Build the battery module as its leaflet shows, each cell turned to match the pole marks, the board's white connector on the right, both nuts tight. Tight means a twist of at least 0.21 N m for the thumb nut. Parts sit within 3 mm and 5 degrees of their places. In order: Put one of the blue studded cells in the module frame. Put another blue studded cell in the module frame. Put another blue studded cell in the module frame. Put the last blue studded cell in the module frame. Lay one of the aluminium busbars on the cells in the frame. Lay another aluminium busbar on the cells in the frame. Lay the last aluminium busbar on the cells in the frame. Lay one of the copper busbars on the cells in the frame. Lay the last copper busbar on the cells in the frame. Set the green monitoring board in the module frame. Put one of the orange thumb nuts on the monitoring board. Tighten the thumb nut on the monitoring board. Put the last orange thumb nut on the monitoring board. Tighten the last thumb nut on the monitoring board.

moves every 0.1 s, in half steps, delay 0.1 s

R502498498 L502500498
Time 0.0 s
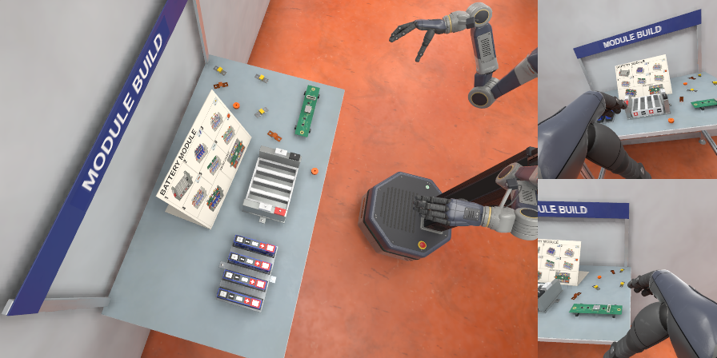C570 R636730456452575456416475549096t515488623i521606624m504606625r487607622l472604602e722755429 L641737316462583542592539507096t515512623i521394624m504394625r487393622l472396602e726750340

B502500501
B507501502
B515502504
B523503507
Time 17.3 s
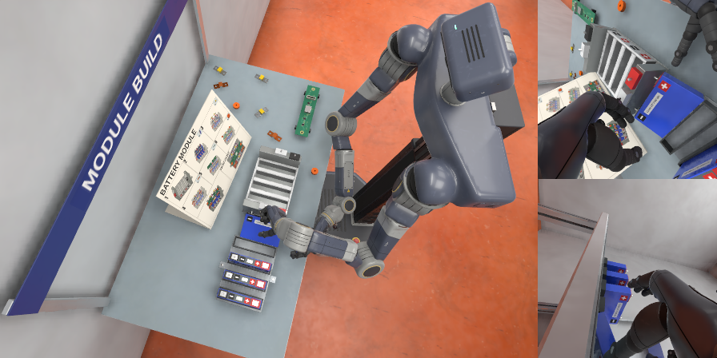C570 R539799293404524488503467406096t515488623i521606624m504606625r487607622l472604602e583767398 L511772300440578484478465409037t515479625i524427626m507427626r490460566l479461560e594763274

R481516507
R481510507
R478504509
R479500507
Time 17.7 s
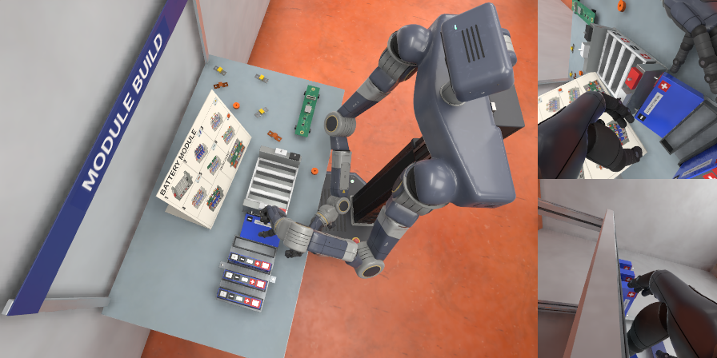C570 R535803294404524488503467406096t515488623i521606624m504606625r487607622l472604602e582766397 L511772300440578484478465409037t515479625i524427626m507427626r490460566l479461560e594763274

R481498507
R487492504
R494486501
R496482497502500500500
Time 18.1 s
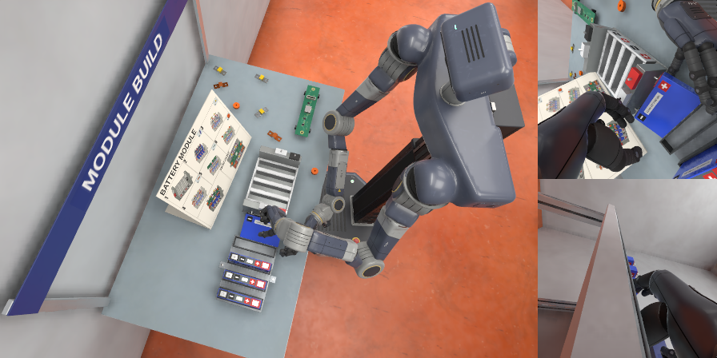C570 R530802295404524488503467406096t515488623i521606624m504606625r487607622l472604602e580766398 L511772300440578484478465409037t515479625i524427626m507427626r490460566l479461560e594763274

R499482496506498501500
R501478496510496502500
R501476494514496502500t495503501
R501482492516496503500t494504501
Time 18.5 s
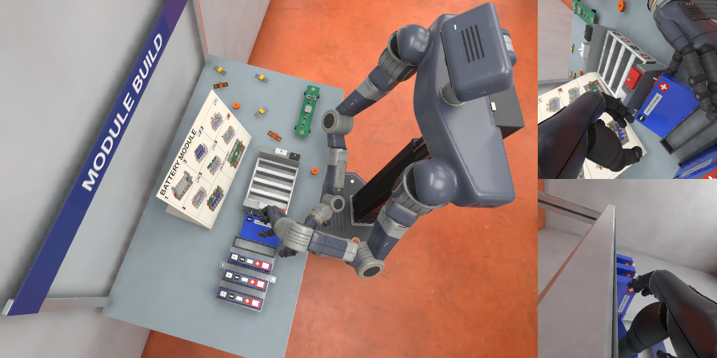C570 R530799294404525488505471404096t519485622i521606624m504606625r487607622l472604602e580766399 L511772300440578484478465409037t515479625i524427626m507427626r490460566l479461560e594763274

R501486492516496503500t494505501
R503488492514496502500t493506502
R503492494
R502496498504498501500t494505501
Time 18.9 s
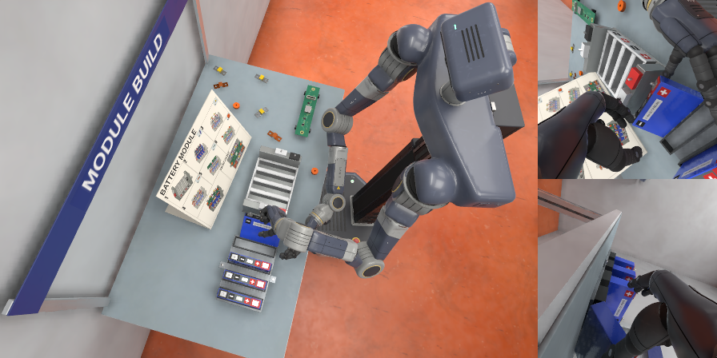C570 R530796292404524488508481402096t517486622i521606624m504606625r487607622l472604602e579766400 L511772300440578484478465409037t515479625i524427626m507427626r490460566l479461560e594763274

R502498502t495505501
hold
hold
R502498498504500501500t498502500
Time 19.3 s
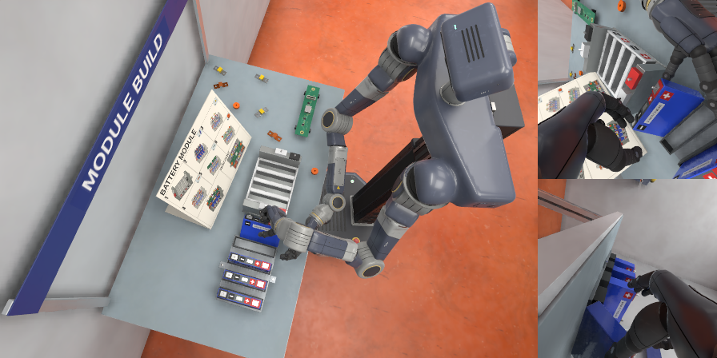C570 R530796292404524488508483402096t514489623i521606624m504606625r487607622l472604602e579765400 L511772300440578484478465409037t515479625i524427626m507427626r490460566l479461560e594763274

R503496496506500501500
R501494494510498502500t498502500
R501494492512496502500t498502501
R501494492512496502500
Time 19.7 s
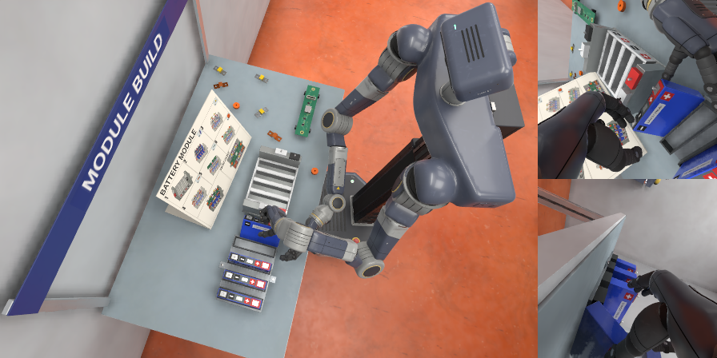C570 R529796291404524488509487401096t514488623i521606624m504606625r487607622l472604602e579765399 L511772300440578484478465409037t515479625i524427626m507427626r490460566l479461560e594763274

R502494490514496500500t498502501
R502496490514496500500t499502500
R502496490512498502500
R500498490512498502500
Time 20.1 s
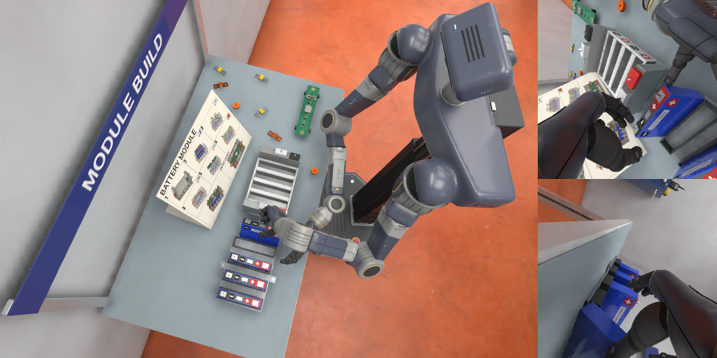C570 R529795289404524488512497401096t514488623i521606624m504606625r487607622l472604602e578764397 L511772300440578484478465409037t515479625i524427626m507427626r490460566l479461560e594763274

R500498488512496502500t500502501
R501500492510496502500t500502501
R501500494508498501500t501503501
hold
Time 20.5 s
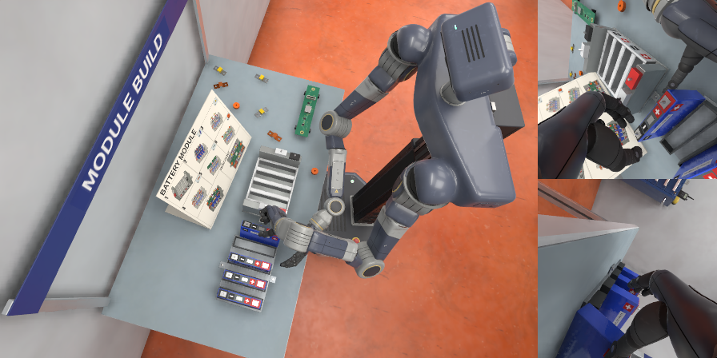C570 R529795286404524488514506401096t514487622i521606624m504606625r487607622l472604602e577762394 L511772300440578484478465409037t515479625i524427626m507427626r490460566l479461560e594763274

hold
Rt499505502
hold
Rt500505502 L502500500
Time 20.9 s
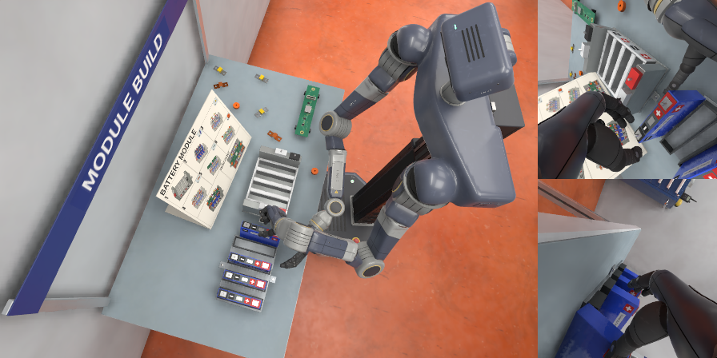C570 R529795286404524488514508401096t514487623i521606624m504606625r487607622l472604602e576762393 L511772300440578484478465409037t515479625i524427626m507427626r490460566l479461560e594763274

Rt501505501 L502510502502500500500e506502499
L503522505504500499500
Rt502504501 L503536507507502497500
R502498500 L503544507509502497500
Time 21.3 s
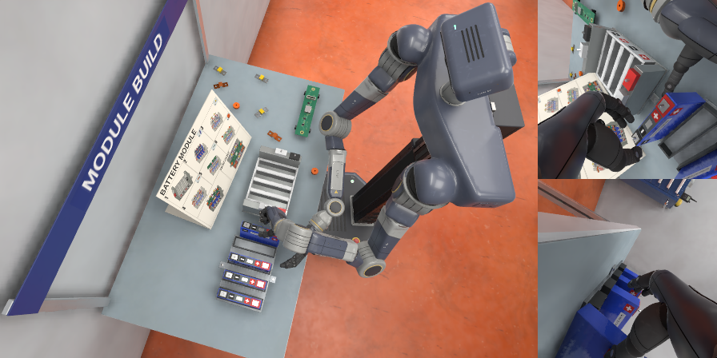C570 R529795286404524488514508401096t514488623i521606624m504606625r487607622l472604602e576762394 L511775301440579486478467408037t515479625i524427626m507427626r490460566l479461560e595764274

Rt501504501 L504546503506502499500
L502542500504502501500
L500536498
L501530496
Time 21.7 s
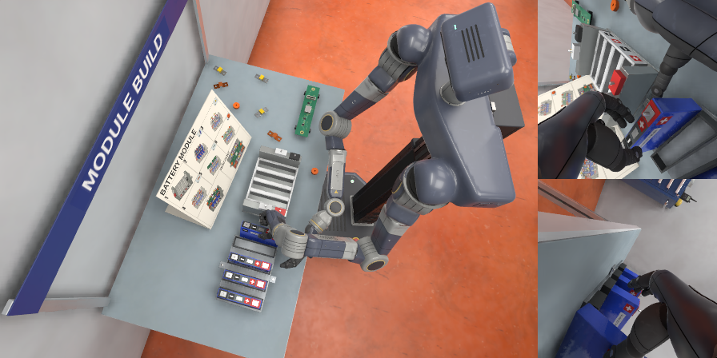C570 R529795286404524488514508401096t515488623i521606624m504606625r487607622l472604602e576762394 L511785301441580491476472407037t515479625i524427626m507427626r490460566l479461560e599767279

L501522496
L502512498
L502504500
Rt500505501
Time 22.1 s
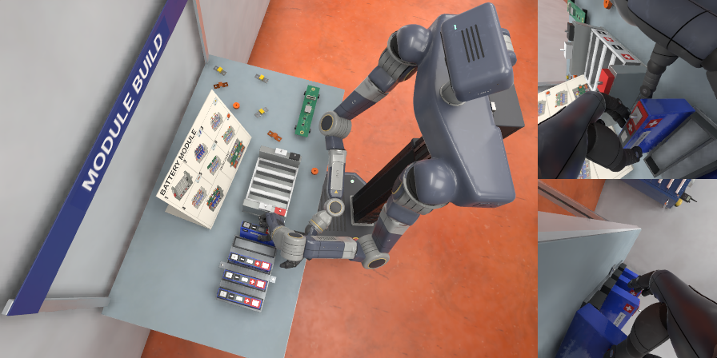C570 R529795286404524488514508401096t515488623i521606624m504606625r487607622l472604602e576762393 L511790300441580491476472407037t515479625i524427626m507427626r490460566l479461560e601769281

hold
Rt500506501
Lt500497500i500503500m500501500
Lt500492500i500507500m500505500
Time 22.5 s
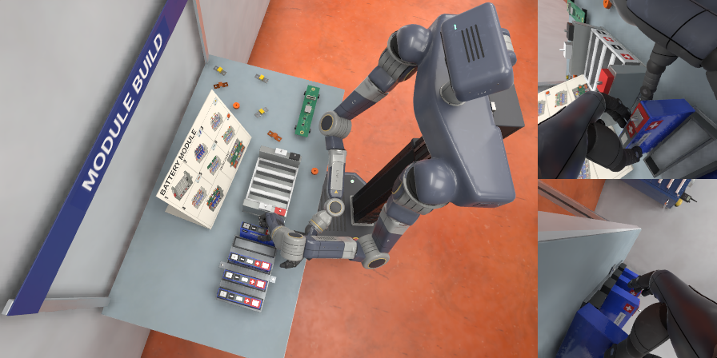C570 R529795286404524488514508401096t515492623i521606624m504606625r487607622l472604602e576762393 L511790300441580491476472407036t515478625i524428626m507427625r490460566l479461560e601769281

Lm500506500
Rt500501500 Lt500498500i500507500m500506500
Rt500500499 Lt500500499i500507499m500506499
Li500502499m500506500
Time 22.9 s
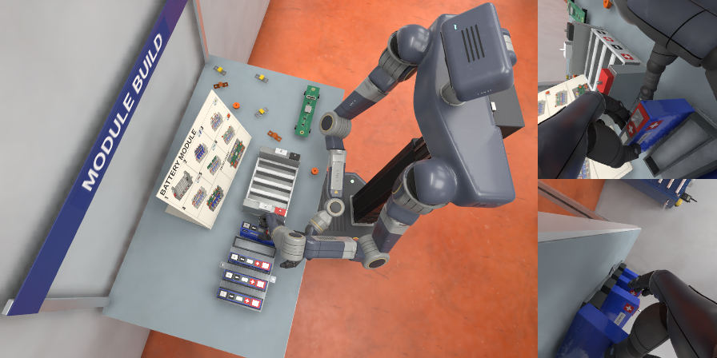C570 R529795286404524488514508401096t515491623i521606624m504606625r487607622l472604602e576762394 L511790300441580491476472407026t515475625i524435626m507434626r490460566l479461560e601769281

Rt500501500 Lm500505500
Lt500490498i499505499m500502499
Lt502478494i498512497m499507496r500499498l500500498
Lt503467488i497517494m499513493r500500497
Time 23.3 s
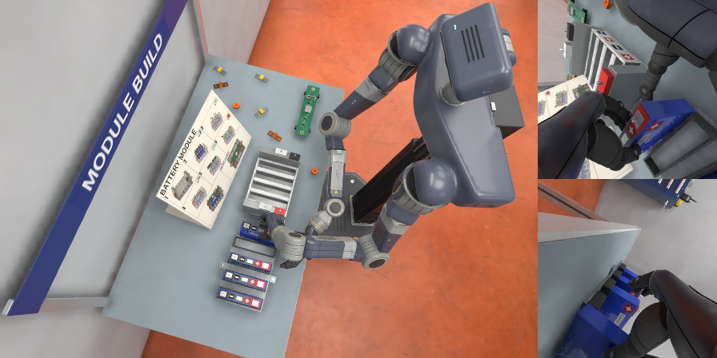C570 R529795285404524488514508401096t516490622i521606624m504606625r487607622l472604602e576762393 L511790300441580491476472407024t515475624i524436626m507436626r490460566l479461560e601769281

Lt504466487i497519493m499516492r500500497l501500497
Lr500500497
Lm499515493r500500497l501499498
Lr500500497l500500498
Lr500500497l500500498
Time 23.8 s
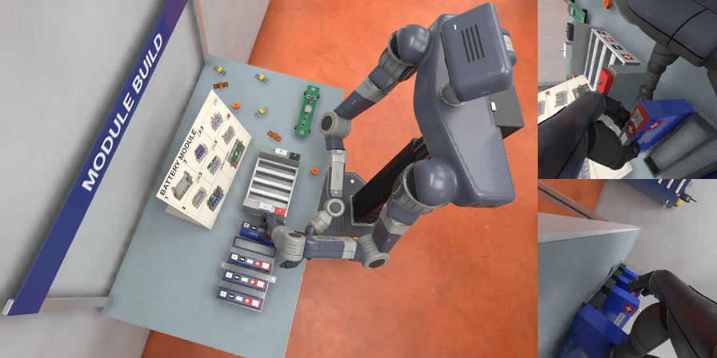C570 R529795286404524488514508401096t516490623i521606624m504606625r487607622l472604602e576762393 L511790300441580491476472407022t515473624i523436626m506437625r490460561l479460556e601769281

hold
L502494502t503467487r500499497l500499498
L504486503
L503478505
L503472507r499499499l500499498
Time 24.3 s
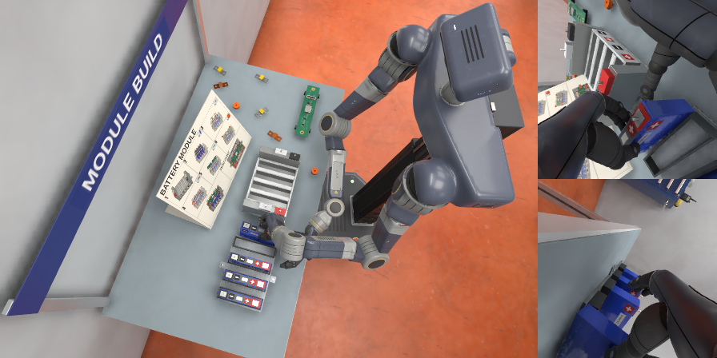C570 R529795285404524488514508401096t515490623i521606624m504606625r487607622l472604602e576762393 L511789300441580491476472407022t515473624i523436626m506437625r490459557l479459553e601768281

L505474507
L507480507
Lt503468487r500498499
hold
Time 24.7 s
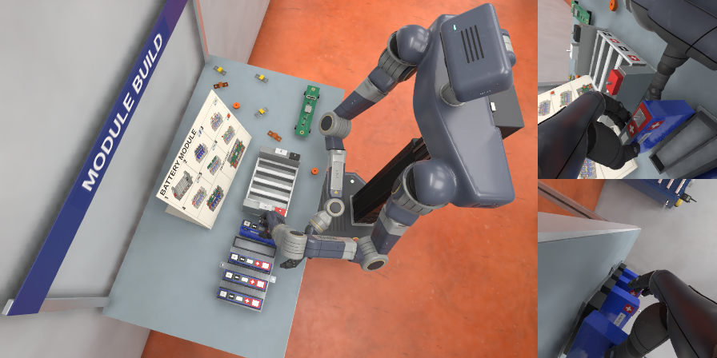C570 R529795286404524488514508401096t515491623i521606624m504606625r487607622l472604602e576762394 L511785301441580491476472407022t515473624i523436626m506436625r490458556l478459551e600768279

hold
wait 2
L505492505
hold
Rt501501500
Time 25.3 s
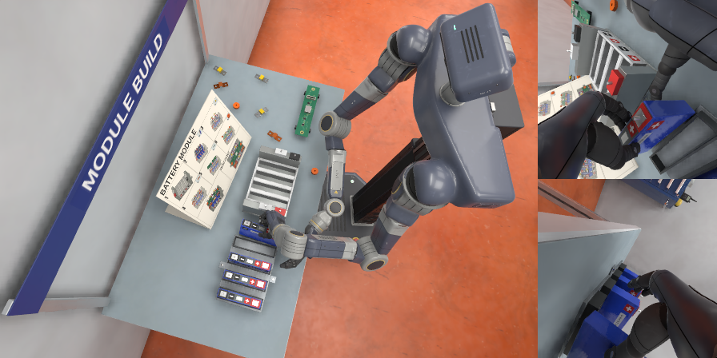C570 R529795286404524488514508401096t515490623i521606624m504606625r487607622l472604602e576762394 L511785301441580491476472407022t515473624i523436626m506436625r490457556l478458551e600768279

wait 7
Lt502468487m499516493
hold
hold
hold
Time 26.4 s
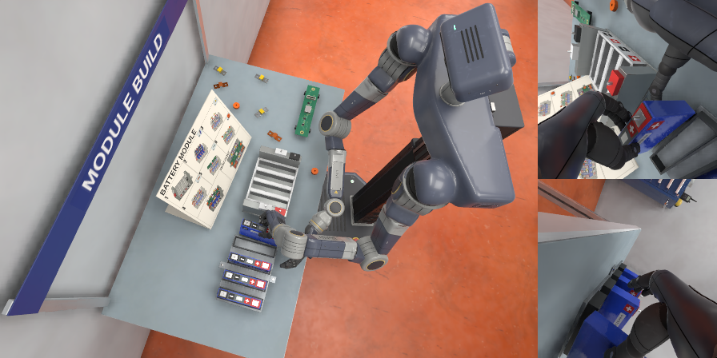C570 R529795285404524488514508401096t516490622i521606624m504606625r487607622l472604602e576762394 L511785301441580491476472407022t515473624i523436626m506436625r490457556l478458551e600768280

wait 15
R508498501
R516496501
R529496499
R536494500 Lt501468488m500516492
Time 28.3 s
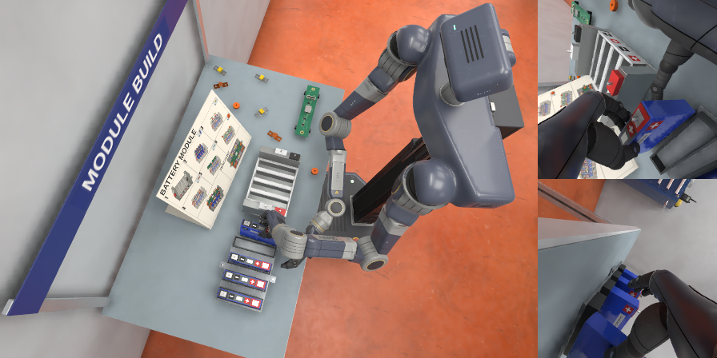C570 R530795285404524488514508401096t516490622i521606624m504606625r487607622l472604602e577762394 L511785301441580491476472407022t515473624i523436626m506436625r490457556l478458551e600768280

R541490509500502500500t499501500
R543486521500506498500t499498501
R544480538501510496500t499497501
R542472554501514496500t500497500 L504492503
